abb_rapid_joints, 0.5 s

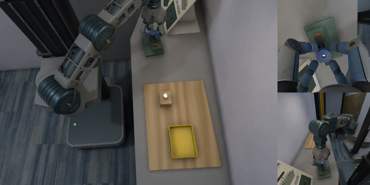R joints -37 -96 54 37 2 89 -81, -162 484 101, 0 0 -100, -84 -54 0, 47, tips 0 -33 157, 33 0 158, 0 33 158, -33 0 158. Torso joints 558. Base. Camera 484 412 810, -41 -3 -91, 6 100 -6
MoveAbsJ [-37.3,-95.7,54.3,37.0,1.9,88.6,-81.5], vmax, fine, tool0;
g_MoveTo 47.3;
Set_thumb [0.0,-33.2,157.1];
Set_index [33.4,0.0,157.7];
Set_middle [0.0,33.1,157.5];
Set_ring [-32.8,0.0,157.6];
Set_torso [558.3];
Set_base [0.0,0.0,0.0];

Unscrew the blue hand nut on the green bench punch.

MoveAbsJ [-38.3,-96.0,54.4,36.9,10.4,89.1,-27.8], vmax, fine, tool0;
g_MoveTo 47.7;
Set_thumb [0.0,-33.8,157.2];
Set_index [33.4,0.0,157.6];
Set_middle [0.0,33.5,157.6];
Set_ring [-33.0,0.0,157.5];
